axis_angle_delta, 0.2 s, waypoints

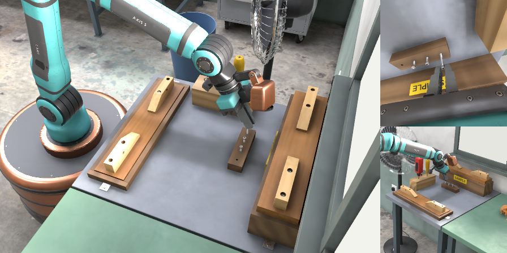R 835 76 74, 51 5 -86, -10 99 0, 8. Camera 1087 -575 800, -39 56 -73, 84 54 -3

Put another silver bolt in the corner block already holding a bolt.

position: -2.2 -0.1 3.6; gripper: 0.0
